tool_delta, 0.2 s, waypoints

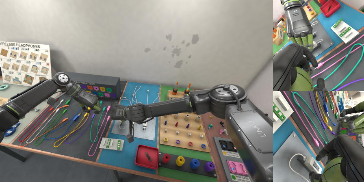R -87 545 381, 6 87 48, -99 -2 16, 16, tips 15 25 124, 15 67 126, 7 44 65, -10 42 58, -22 41 53. L -236 507 386, 3 100 1, -98 3 19, 15, tips 18 -26 107, 18 -68 108, 7 -44 74, -10 -41 66, -21 -39 59. Base. Camera 585, 0 67 74, 100 0 0

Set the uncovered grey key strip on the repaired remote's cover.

R494490489501500500501t500500500i500502500m500500506r500499505l501499504 L500500500500500500501t500500500i500499500m500500500r500500499l501500500 B500500500
